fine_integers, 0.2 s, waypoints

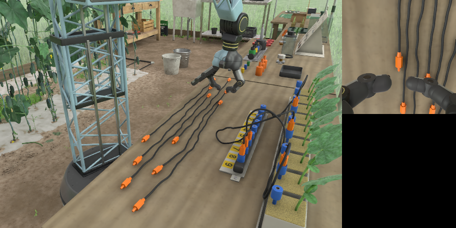R 538 273 61, -5 -3 -100, -94 -33 6, 22, tips 0 -24 158, 30 125 157, 0 21 160, -30 123 158. Base. Camera 1195 -618 495, -66 60 -45, 67 74 1
53810,27296,6096,25239,-17861,-400,2191,0,-2388,15769,3034,12468,15696,0,2133,16007,-3034,12336,15824,0,0,0

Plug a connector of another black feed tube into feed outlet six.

53824,27168,5485,25266,-17881,-459,2207,0,-2365,15761,3034,12494,15729,0,2116,15987,-3034,12542,15624,6,0,-4
